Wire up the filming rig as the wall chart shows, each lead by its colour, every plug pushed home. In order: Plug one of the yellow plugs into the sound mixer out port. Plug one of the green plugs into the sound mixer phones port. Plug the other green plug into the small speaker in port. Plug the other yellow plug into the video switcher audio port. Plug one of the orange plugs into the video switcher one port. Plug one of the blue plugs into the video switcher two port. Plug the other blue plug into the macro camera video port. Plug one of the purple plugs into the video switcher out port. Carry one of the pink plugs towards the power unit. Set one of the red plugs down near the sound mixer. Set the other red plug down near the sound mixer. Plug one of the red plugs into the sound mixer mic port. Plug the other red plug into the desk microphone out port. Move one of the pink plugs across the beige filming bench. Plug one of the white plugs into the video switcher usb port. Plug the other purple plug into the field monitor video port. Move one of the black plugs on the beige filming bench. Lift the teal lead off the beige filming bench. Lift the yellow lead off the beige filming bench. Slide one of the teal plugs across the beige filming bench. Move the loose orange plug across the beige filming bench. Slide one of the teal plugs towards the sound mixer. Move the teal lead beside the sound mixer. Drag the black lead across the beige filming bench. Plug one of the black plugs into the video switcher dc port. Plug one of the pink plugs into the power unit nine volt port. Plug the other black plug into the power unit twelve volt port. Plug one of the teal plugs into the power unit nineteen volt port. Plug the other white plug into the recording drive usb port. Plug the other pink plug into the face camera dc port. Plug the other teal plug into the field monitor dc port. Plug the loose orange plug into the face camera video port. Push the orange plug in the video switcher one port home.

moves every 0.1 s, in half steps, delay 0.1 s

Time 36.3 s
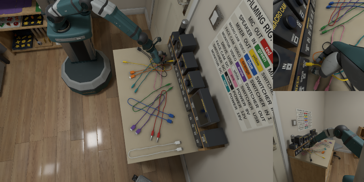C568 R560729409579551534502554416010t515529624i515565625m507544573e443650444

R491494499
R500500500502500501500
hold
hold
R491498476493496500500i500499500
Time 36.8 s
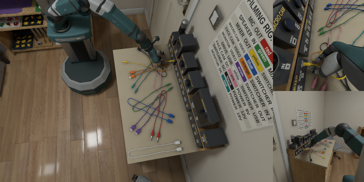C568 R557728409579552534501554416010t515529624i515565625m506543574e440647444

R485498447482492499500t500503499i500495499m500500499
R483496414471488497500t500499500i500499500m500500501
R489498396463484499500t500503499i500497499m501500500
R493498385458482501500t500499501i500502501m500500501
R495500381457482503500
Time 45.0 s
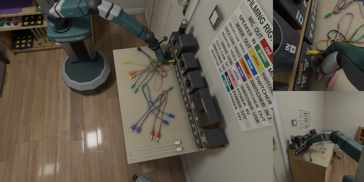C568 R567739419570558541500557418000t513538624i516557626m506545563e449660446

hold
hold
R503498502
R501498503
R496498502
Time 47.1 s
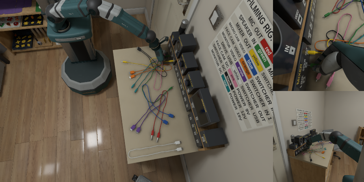C568 R567738419567561541497559419000t514536624i516557626m506545563e449661446

R508500502
hold
hold
R502498501
hold
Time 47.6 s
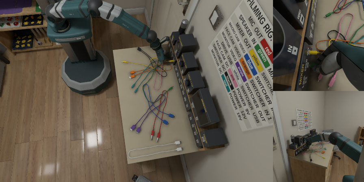C568 R568738419567561542497559419000t514536624i516557626m506545563e450663446

Rt502514496i503485495
Rt503519493i504480492
R505500503t503524490i505475488
R511498504500498500500t503527489i502471486
R515498506t506529487i500469483
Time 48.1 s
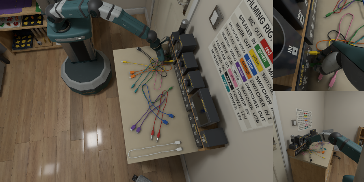C568 R568738419567561542497559419000t512538624i520556626m506545563e450663446

R516500509t509530486i504468483
R516500512
R516500512t511530486
R519500511
R522500513498498499500
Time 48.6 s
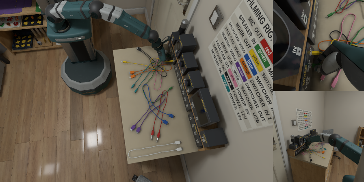C568 R570738419567562542497559419000t509539623i517556626m506545563e452666446

Rt510529487
hold
hold
hold
R507500509t505515495i502483493
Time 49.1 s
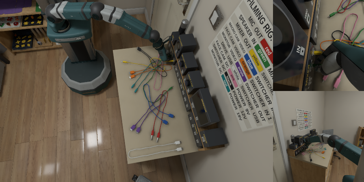C568 R572738419566562542497559419000t508539623i517556626m506545563e453669446

R505500507t501500500i500499500
R500500507500500500500t500498500i500502500
R498502503t501496500i501503500
R494504503t503492500i500506499m500500502
R489506503t505493501i499505499m500497504
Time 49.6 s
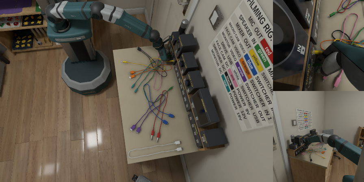C568 R572738420566562542497559419002t508536623i516561626m506545563e453668446

R488504505t505496501i499504499m500500505
R489504503t504499501i499500500m500498506
R492504502m500500507
Rt502500500
Rm500501504
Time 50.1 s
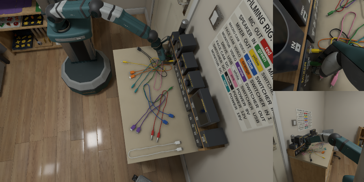C568 R569739421566562542497559419008t514531624i515564626m506543571e451665447

hold
Rt501505500i501493500
hold
Ri500497499
Rt500504500
Rt500504500i500500499
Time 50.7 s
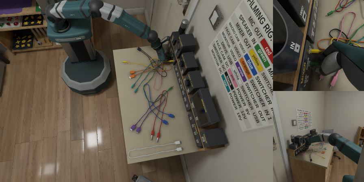C568 R569739420566562542497559419002t515535624i516560626m506543574e451665447

Rt500504500
Rt500505498i501493498
Rt501516493i503481493m500500497
Rt503526487i505471487
Rt504529486i506470485m500500497
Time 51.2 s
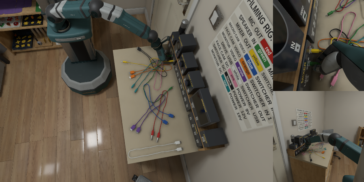C568 R569739420566562542497559419000t515539624i516560625m506544573e451665447

Rm500500497
Rt503527487m500500497
Ri506471486m500500497
Rm500500497
hold
R500498500m500500497
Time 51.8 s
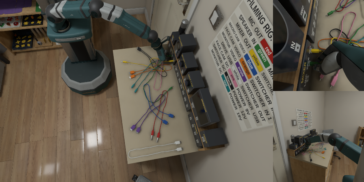C568 R569739420566562542497559419000t515539623i516559625m507544567e451665447

R505498503
R510496506m500500497
R514496508500498500500
R518496508
R516498509t506526488m500501499
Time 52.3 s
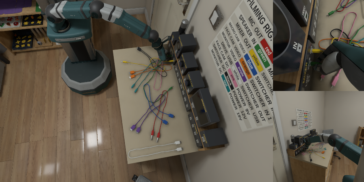C568 R570739421566562543497559419000t513541623i516560625m507544564e452667447

hold
R510498511
hold
Rt506519492i504476490
R508500507t502506498i501491498
R506500506t500498500i499501500
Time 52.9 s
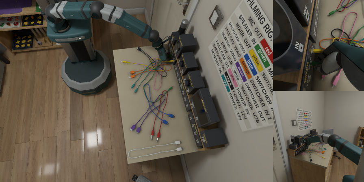C568 R571739421566562543497559419000t512543622i520561626m507545563e452668447

R502498504t500495500i495502499
R498500503500500500500t501494500i499503499
R487492499t502490501i498502499m500499505
R479484497t503492502i499501499m500500506
R470476496500502500500t503494502i499500499m500500506
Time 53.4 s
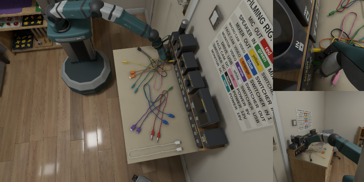C568 R570738421566562543498559419007t513534623i515567626m507544566e452666447

R463474497m500500502
R448472497500504500500i500497499m500500502
R438472496i500497500m499500502
R439472494501504503500
R447476495m500500502
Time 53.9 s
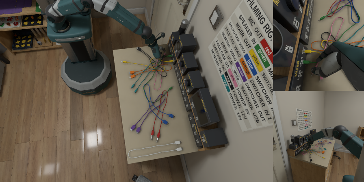C568 R558731420568561541496559419010t515530624i515566625m506544570e444650448

R469486498m500500502
R488494500500500500500m500500502
Rm500500502
hold
Rm500500502
B505500501
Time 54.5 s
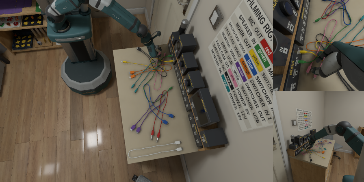C568 R552728419568562540494559419010t515530624i515565625m506544573e439644448

B515500501
B526500500
B536500498
B545500498
B554500498
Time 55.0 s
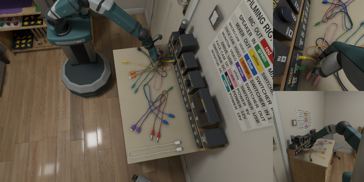C568 R554728411567562541495559419010t515530624i515565625m506544574e441644439

B561500498
B566500499
B569500500
B570500500
B571500500
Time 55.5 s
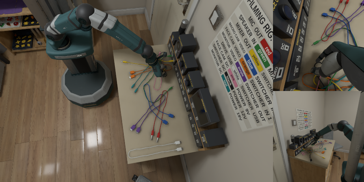C568 R559728379567562540495559419010t515530624i515565625m506544574e446644407

R498500499 B568500500
B564500500
B559500500
B553500500
B544500501
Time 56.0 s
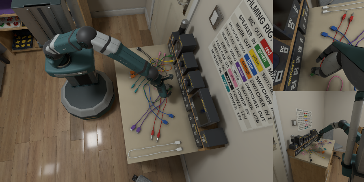C568 R564728345567562540495559419010t515530624i515565625m506544574e451644373

B534500501
B524500500
B514500500
hold
hold
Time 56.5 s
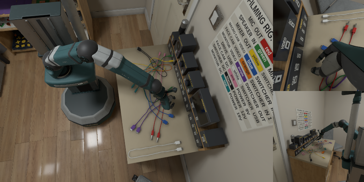C568 R567728328567562541494559419010t515530624i515565625m506544574e454644357

hold
hold
hold
hold
R494502515491488492500t500503500i500499500m500500499 B500500500
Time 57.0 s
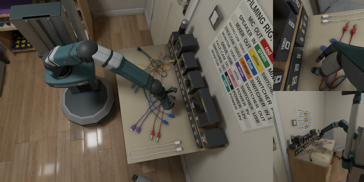C568 R567728329567562540495559419010t515530624i515565625m506544574e454644357

R486504531479474485500t501507498i501495499m500500497
R477508551465458477500t500502500i500499500m500500499
R473510563453450473500t500497500m500500501
R471514569448450470500
R473516570448454470500
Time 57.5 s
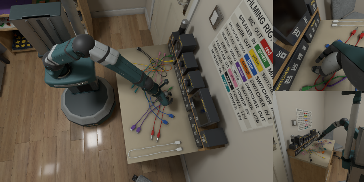C568 R563730338565562544525537411006t515533624i515563625m506544573e450638361

R478522557456464476500
R485524542470476485500
R493518524484488491500
hold
hold
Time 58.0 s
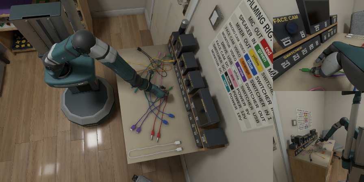C568 R558735350565565541553500415009t515530624i515564625m506544574e450637364

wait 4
R501500498
hold
hold
hold
R513512510500498500500
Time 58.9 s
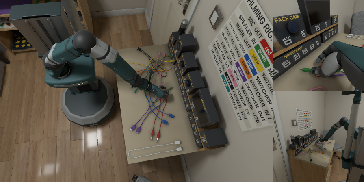C568 R558735350565564541553500415009t515530624i515564625m506544574e451637364

R528522519500496500500
R537532524500494500500
R535534523
R527532518500496500500
R516526512
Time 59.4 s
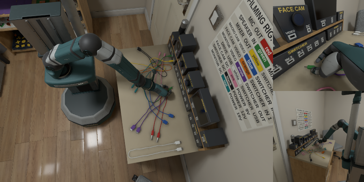C568 R565741355563564543556500417009t515530624i515564625m506544574e456644365

R507514504
hold
Rt499500500
Rt500504499i501496499m500500499
Rt500509498i501492498m500500497
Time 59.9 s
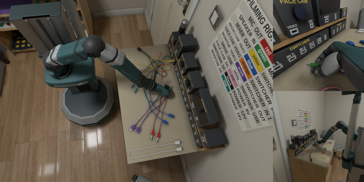C568 R567744356563564544557500418009t516530624i515564625m506544574e459647366

Rt501517495i503485495
Rt501521492i503481492m500500497
Rt500515494i502486494m500500497
Rt500507498i501493498m500500497
Rt500504499i501495499m500500497
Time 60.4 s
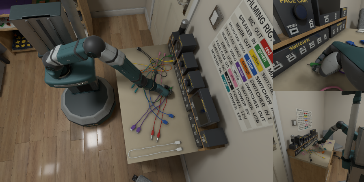C568 R567745356563564544557500418000t516537622i516558623m507544570e459647366

R498496499m500500497
R495478497t500506499i501493498m500500497
R490454497m500500497
R484436495500502500500
R482432494t501508498i501493498m500501498
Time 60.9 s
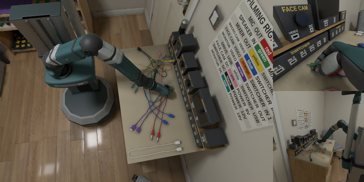C568 R566738356563564543557500418000t516536623i516558624m507544565e456644366

R484434495
R485442498
R491464499
hold
hold
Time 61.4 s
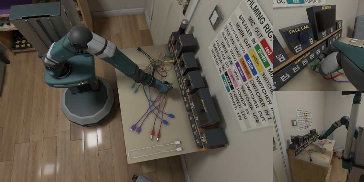C568 R562725355563564543556500417000t516537623i516558624m507545564e448634367

hold
hold
R502500476500504500500
R507500448500508500500
R511500418500512500500
R513500399501516498500
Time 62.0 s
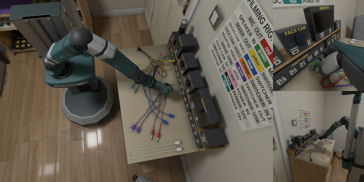C568 R563725350564565541554500416000t516537624i516558624m507545564e448635365

R513500387500518500500
R514500385500516500500t501509497i501490497m500500499
R513500387500516500500t501511496i502488496
R513500391500516500500t501514495i502486495
R509498413498512499500t501512496i502488496
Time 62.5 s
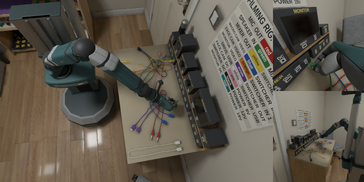C568 R567725323570564532541500409000t517537624i516558624m507545563e451641355

R505498436498508499500t501514495i502486495
R501498466t501512496i502488496
R499498486t500508497i501493497
hold
hold
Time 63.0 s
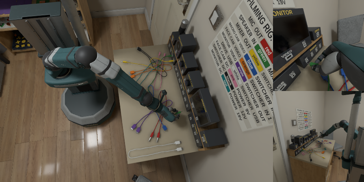C568 R569725309572564527536500407000t517536624i516557625m507545563e452645350

hold
hold
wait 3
B498500500
B491500500
B481500500
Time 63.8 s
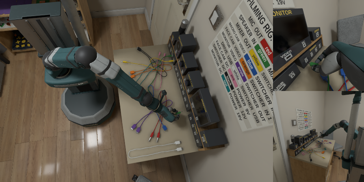C568 R569725309572564527535500406000t517536623i516558624m507545563e452645350

B471500500
B462500500
B454500500
B446500500
B439500500
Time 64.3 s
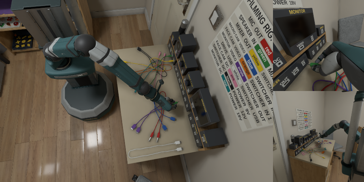C568 R566725327572564527535500406000t516537623i516558624m507545563e450645366

B434500500
B431500500
B429500500
B428500500
B429500500
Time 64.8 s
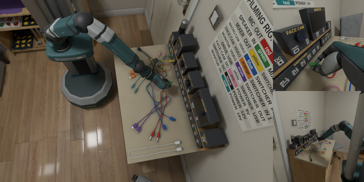C568 R560725362572564527535500406000t516537623i516558624m507545563e444645400

B432500500
B436500499
B440500499
B446500500
B454500500
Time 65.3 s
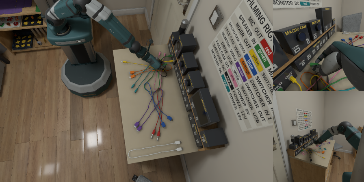C568 R555725395572564527535500406000t516537623i516558624m507545563e439645434

B463500500
B472500500
B482500500
B491500500
hold
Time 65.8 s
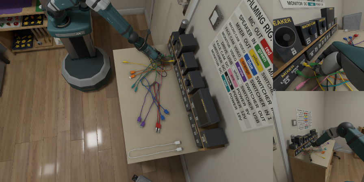C568 R552725410572564527535500406000t516537623i516558624m507545563e436645452

hold
hold
hold
hold
R512492500516508505500
R526484499535516511500
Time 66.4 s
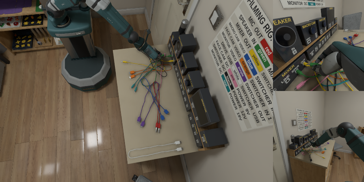C568 R552725411572564527535501406000t516537623i516558624m507545563e436645452

R541474501550526518500i502490497
R546470501555532521500t502511497i502488496
R539472500546530520500t502513496i502485495
R528480500532524516500t503516494i503483493
R513490501517514507500t503518493i504481492
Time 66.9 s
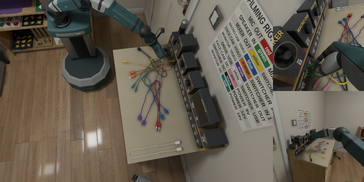C568 R563719411569562536509543410000t516537623i516557625m507545563e441652452

Rt503520492i504480491
R500498500500500500500t502517493i501482492
Rt502510497i497489495
Rt503507498i498492497
hold
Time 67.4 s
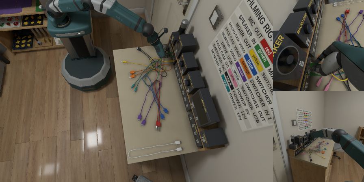C568 R564718411570562537504547412000t516537623i516557624m507545563e443656451

hold
Ri501492497
R499500502
hold
hold
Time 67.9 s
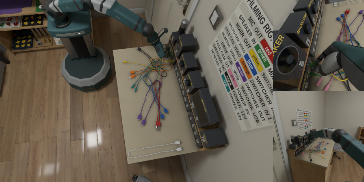C568 R564718412570562537505547412000t517536624i516558624m507545563e443656452

hold
hold
hold
hold
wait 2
R504500500501502498500t502510497i502490497
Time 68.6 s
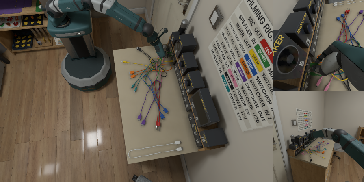C568 R564718412570562537505547412000t517536624i516558624m507545563e443656452

R508500502501502494500i502489496
R511500504500502493500t502511496i502488496
R511498504500502493500
R510498503500502496500
R509500501
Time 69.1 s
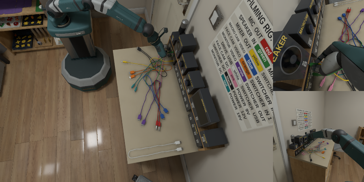C568 R566718412573558536505547412000t517537623i516558625m507545563e444656452

R509500501
R511500502
R511498504500500500500
R513498505
R516500505500498500500t501514495i503485494
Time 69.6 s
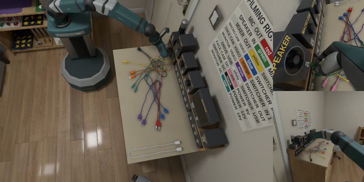C568 R569718413573558536506548412000t517537623i516558625m507545563e445659452

R519500507t502517494i504482492
R519498507t503519493i504479491
R518498508t505522491i503476488
R517498510t507524490i503474487
Rt509526488i505473486
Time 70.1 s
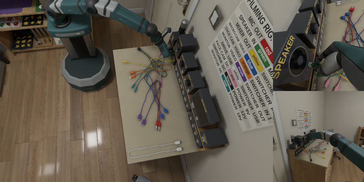C568 R571718413573558537506548412000t512538623i516557624m507545563e447664452

Rt506526488i505474487
R511500509498498499500
hold
hold
R504500505t505519492i503479491
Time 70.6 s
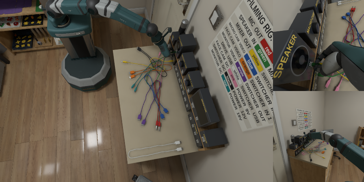C568 R572718413572558537507547412000t512539622i516558625m507545563e448665452

R502500504500500500500t502507498i501493498
R503498502t500499500i498501500
R499494502t500496500i496503500
R488488500t501496500i499503500
R478480499500502500500i499502499
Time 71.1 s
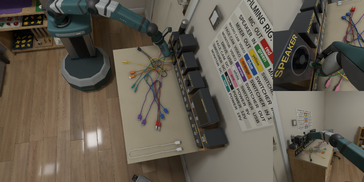C568 R572717414572558537506547412002t511537623i517562625m507545563e447665452

R464480495
R451486492500504500500
R431490492500504500500t501496501i499500501m500499505
R412492492499506502500t502496501i499501501m500499506
R395494489501508503500t503496501
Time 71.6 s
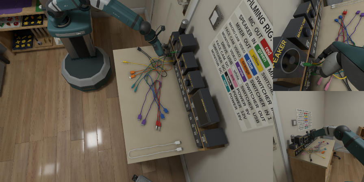C568 R559713412574558534504547412006t512533623i516563625m507544565e440650453

R391496487501508503500
R408496490500506500500i500501500m500500502
R431496492500506500500t501499501
R462500494m499500502
Rm499500502
